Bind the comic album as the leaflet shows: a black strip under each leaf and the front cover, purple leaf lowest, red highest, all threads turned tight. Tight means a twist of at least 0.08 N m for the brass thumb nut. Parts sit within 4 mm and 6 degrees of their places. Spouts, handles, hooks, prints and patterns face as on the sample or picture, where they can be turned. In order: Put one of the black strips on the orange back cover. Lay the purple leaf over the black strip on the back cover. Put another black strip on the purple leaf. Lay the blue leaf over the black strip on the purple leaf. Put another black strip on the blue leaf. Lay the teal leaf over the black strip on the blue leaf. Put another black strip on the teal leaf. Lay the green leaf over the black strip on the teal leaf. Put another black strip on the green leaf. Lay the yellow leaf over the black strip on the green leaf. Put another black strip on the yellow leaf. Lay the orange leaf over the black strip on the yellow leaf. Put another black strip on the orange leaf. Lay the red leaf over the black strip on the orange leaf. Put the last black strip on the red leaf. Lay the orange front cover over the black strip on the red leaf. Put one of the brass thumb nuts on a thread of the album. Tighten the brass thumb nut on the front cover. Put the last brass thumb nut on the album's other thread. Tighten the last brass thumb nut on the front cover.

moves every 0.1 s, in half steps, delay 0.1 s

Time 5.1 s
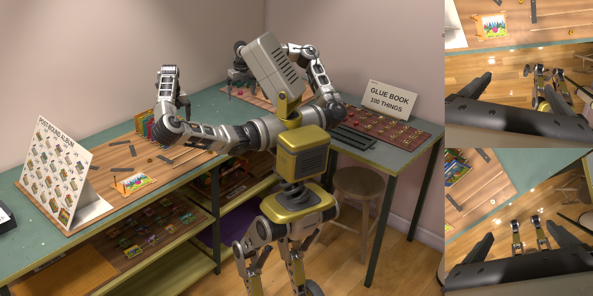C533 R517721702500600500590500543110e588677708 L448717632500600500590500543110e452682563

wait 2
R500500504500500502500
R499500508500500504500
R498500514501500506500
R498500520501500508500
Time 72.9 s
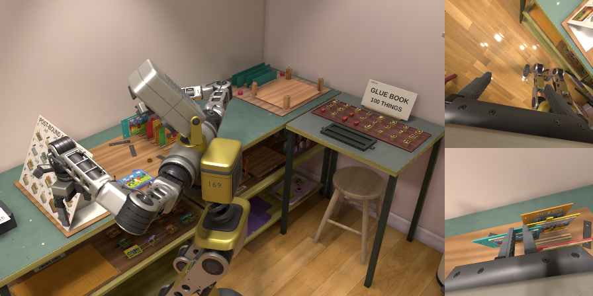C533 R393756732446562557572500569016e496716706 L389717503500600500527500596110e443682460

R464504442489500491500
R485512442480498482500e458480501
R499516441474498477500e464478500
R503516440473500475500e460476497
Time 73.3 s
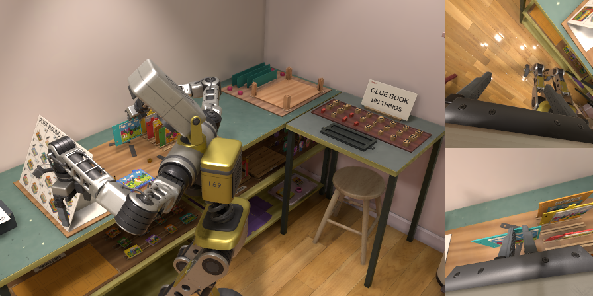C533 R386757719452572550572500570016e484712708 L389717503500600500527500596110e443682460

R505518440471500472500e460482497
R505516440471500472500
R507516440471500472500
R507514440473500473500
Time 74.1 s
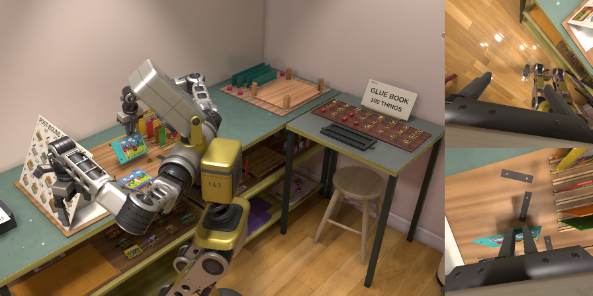C533 R389763693488598513572500570016e466706705 L389717503500600500527500596110e443682460

R507510440473500473500
R507510440471500472500
R507510440471500472500e459500485
R507510440473500473500e458500483
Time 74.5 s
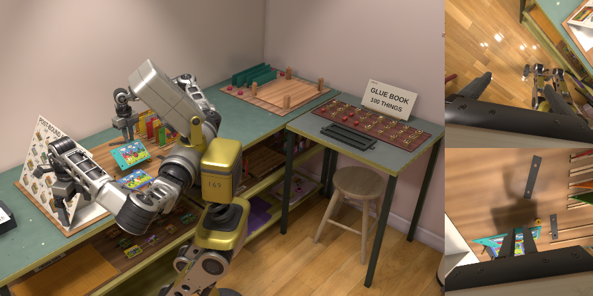C533 R391765680508599492572500570016e457706703 L389717503500600500527500596110e443682460

R507510440473500475500
R507512442473500475500
R506516444473500473500
R506520446471500472500
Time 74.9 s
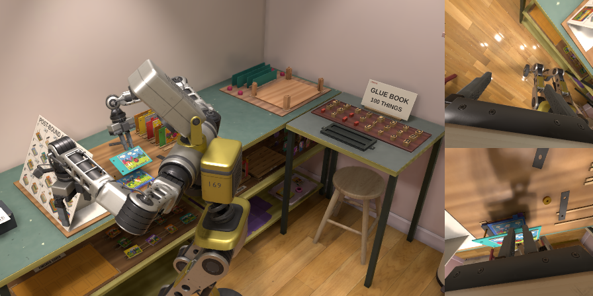C533 R392768667527592472572500570016e448707699 L389717503500600500527500596110e443682460

R506526450473500475500
R505532458476500477500
R503534470484500484500
R502532484491500491500
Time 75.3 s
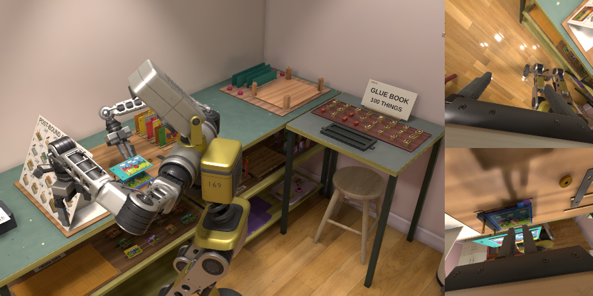C533 R393774657543579456571500570016e440714694 L389717503500600500527500596110e443682460

R501518494
R500506500
hold
hold
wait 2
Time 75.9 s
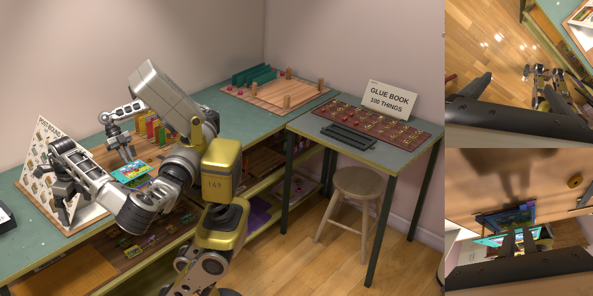C533 R393777656545577454571500570016e438717693 L389717503500600500527500596110e443682460

R500500502
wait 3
R502506500498500500500
R502512500498500498500
R500516500
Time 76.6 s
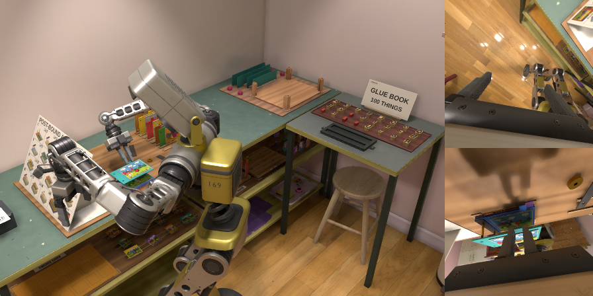C533 R394778656545576454571500570016e438718693 L389717503500600500527500596110e443682460

R500518500
R500528500
R500540500
R500540500
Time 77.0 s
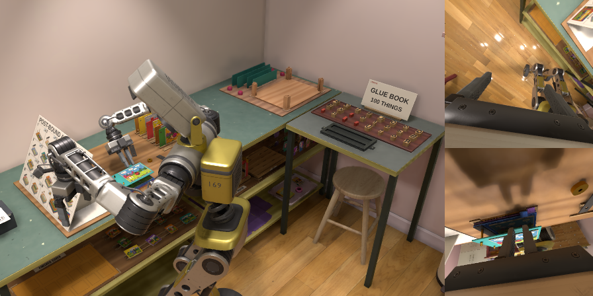C533 R394783656546576454571499570016e437720692 L389717503500600500527500596110e443682460

R500532500e491506493
R500518500e493500495
Re500504500
hold
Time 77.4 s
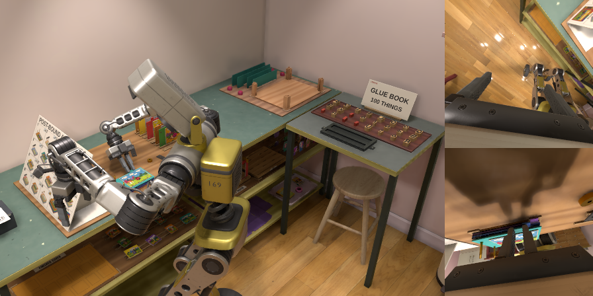C533 R394789656546576454571499570016e435722691 L389717503500600500527500596110e443682460

R500498500
hold
hold
R500500500500500500507
hold
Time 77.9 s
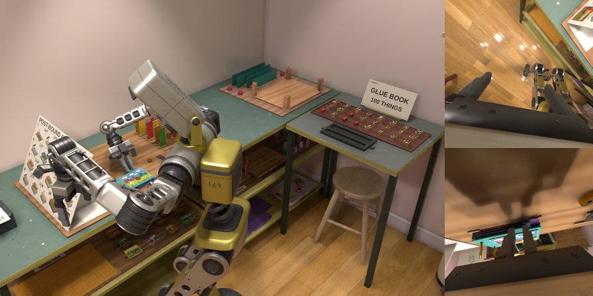C533 R394789656546576454571499570016e436723691 L389717503500600500527500596110e443682460

hold
hold
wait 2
R496486504
R495474509500500500506
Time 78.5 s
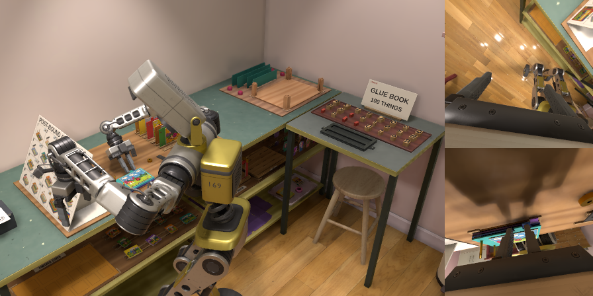C533 R394789656546576454571499570023e436723691 L389717503500600500527500596110e443682460

R504468519504500504500
R519472530509500509500
R541484543516498516500
R563502550524498521500
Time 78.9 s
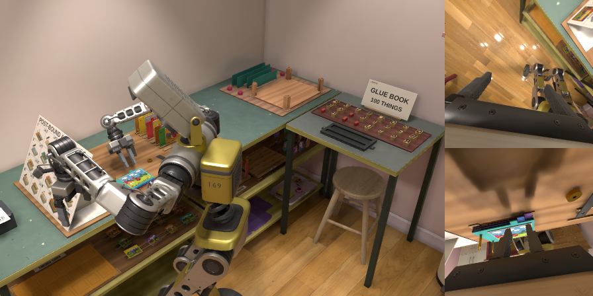C533 R395783660543579456571500570029e440719694 L388717503500600500527500596110e443682460

R574510553525498525500e603474548
R576510555525498525500
R576508557527498525500
R574508557527498525500
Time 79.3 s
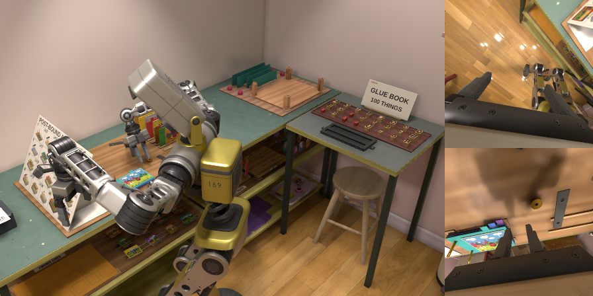C533 R409784671528592472571500571029e461714705 L389717503500600500527500596110e443682460

R568506552524498523500
R561506545520500520500
R544506533515500514500
R528504521511498507500
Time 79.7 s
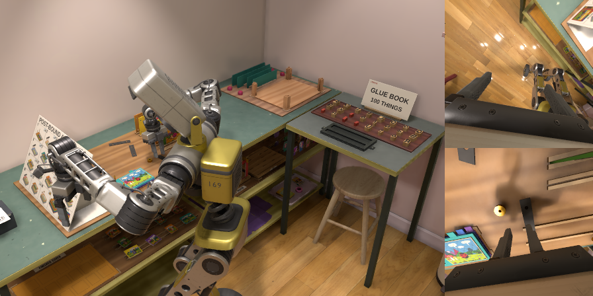C533 R424785683511599490570500571029e486715708 L389717503500600500527500596110e443682460

R513502510506498503500
R504500502
hold
hold
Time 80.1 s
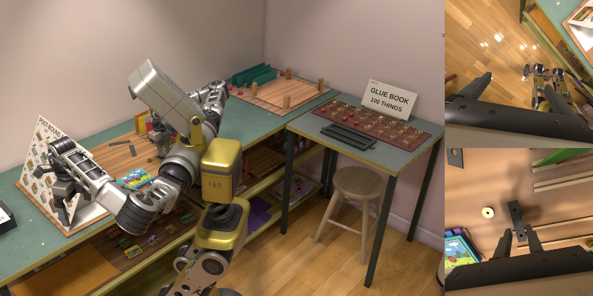C533 R428786686507600494570499572029e492716707 L389717503500600500527500596110e443682460

R500514500
R500528500
R500536500500502500500
R498532500
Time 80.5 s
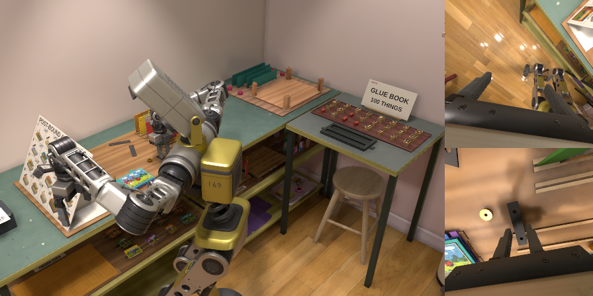C533 R428790686508600494570499572029e491716707 L389717503500600500527500596110e443682460

R498520500
hold
hold
hold
R500498500500500500487
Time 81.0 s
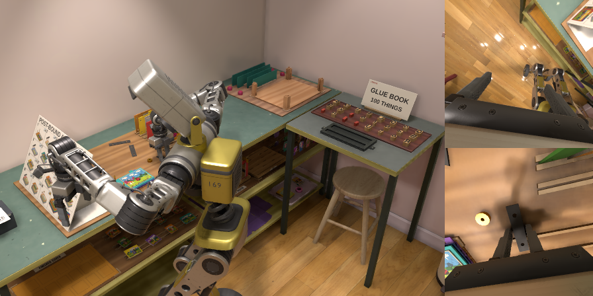C533 R428793686508600494570499571029e490717707 L389717503500600500527500596110e443682460

hold
R500500500
hold
R500500500500500500493
R500500500500500500504
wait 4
R500488500
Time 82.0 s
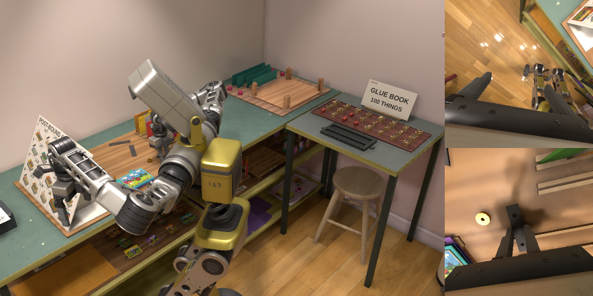C533 R428793686508600494570499571022e490717707 L389717503500600500527500596110e443682460

R496474496
R486466482500500502500
R474466463
R458472443502500502500
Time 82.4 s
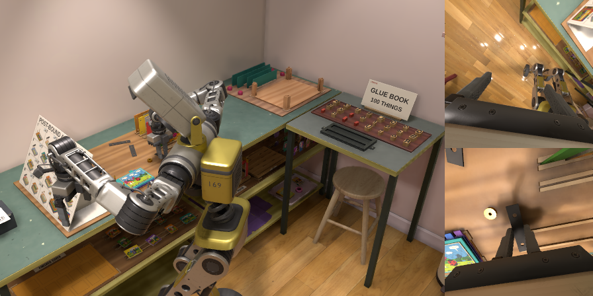C533 R426788683507600494570499571022e490716707 L389717503500600500527500596110e443682460

R446478429e421482501
R443482421502500502500e408478495
R441482421504502504500e407480489
R441482421e407484483
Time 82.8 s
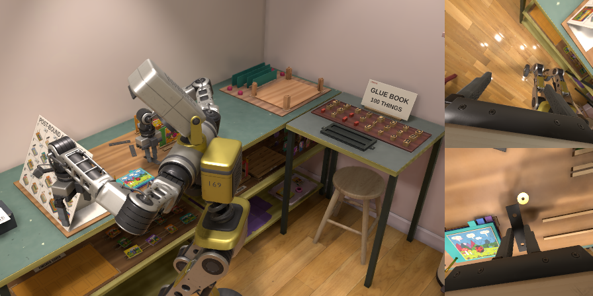C533 R414783668505600496570499571022e474713707 L389717503500600500527500596110e443682460

R441482421502500502500e404482475
R441482419502500502500
R441482419502502504500
R443482421
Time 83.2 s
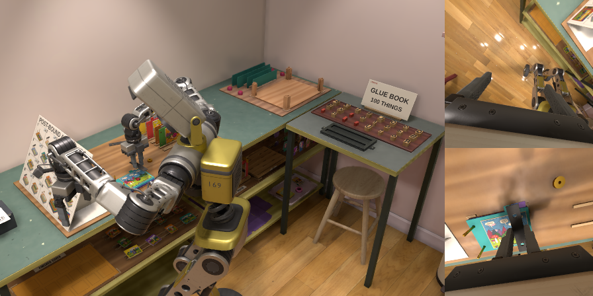C533 R402779650503600498571499571022e453709701 L389717503500600500527500596110e443682460

R442484423502500504500
R446490425502500504500
R453498434
R467506456e458498463
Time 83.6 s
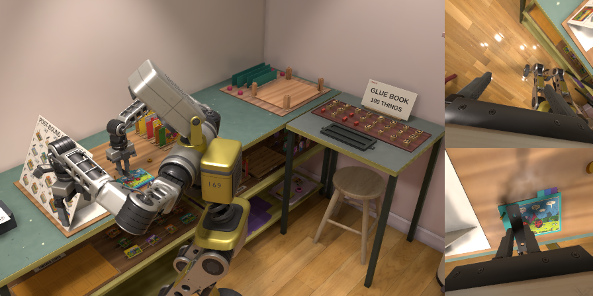C533 R390776633501600500571500570022e435708691 L389717503500600500527500596110e443682460

R482514478500500502500
R493510491
R498504498
hold
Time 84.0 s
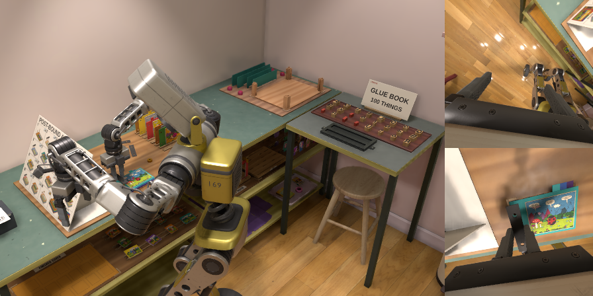C533 R386778629500600500571500570022e429708685 L389717503500600500527500596110e443682460

hold
R500508500502502500500
R500518500
R500530500
R500538500
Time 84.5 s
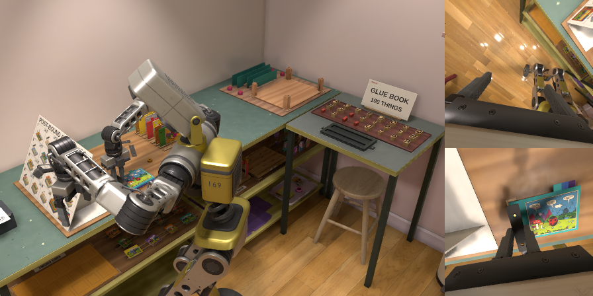C533 R386781629500600500572500569022e429709685 L389717503500600500527500596110e443682460

R500538500
R500532502
R500518500
R500506500
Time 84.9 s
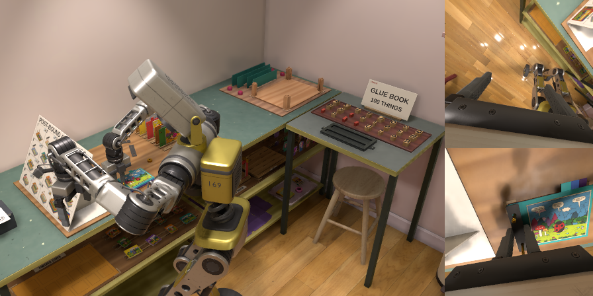C533 R386788629500600500572500569022e428713684 L389717503500600500527500596110e443682460

hold
hold
R500500500500500500510
R500500500500500500508
hold
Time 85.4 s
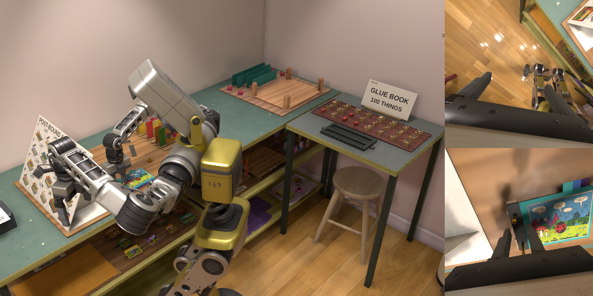C533 R386788629500600500572500569032e428713684 L389717503500600500527500596110e443682460

hold
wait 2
R500486500
R500472500
R500454500
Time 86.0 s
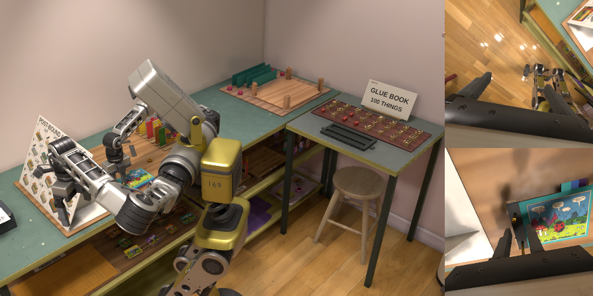C533 R386787629500600500572500569030e428713684 L389717503500600500527500596110e443682460

R503444506502500500504
R515448526506500505500
R529458548507500507500
R540468571511500509500e565476550
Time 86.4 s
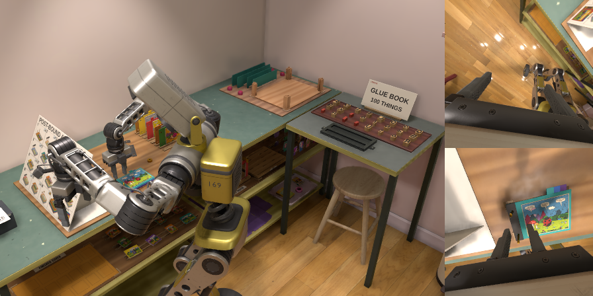C533 R388776632497600503572500569034e431707687 L388717503500600500527500596110e443682460

R546474586513500512500e580478554
R550476590515500514500
R552478591515500514500
R552478591515500512500
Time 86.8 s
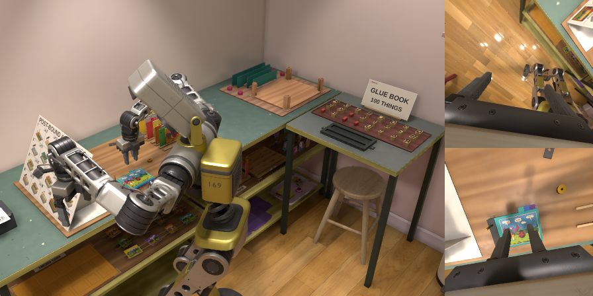C533 R399770651488599512572500569034e447703698 L389717503500600500527500596110e443682460

R552478593515500512500
R552478593515500512500
R552478591515500512500
R550478590515500514500
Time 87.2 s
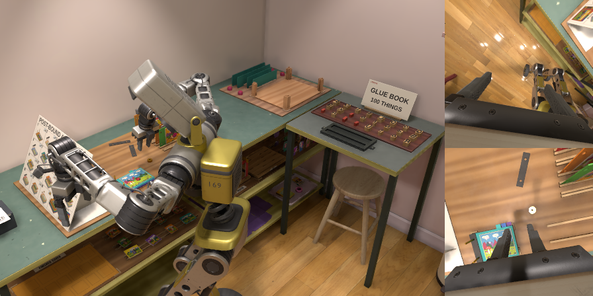C533 R410765671479595522572500570034e472707706 L389717503500600500527500596110e443682460

R550476592515500514500
R552480593517502514500
R550482594517502514500
R547486596517500514500e611556459
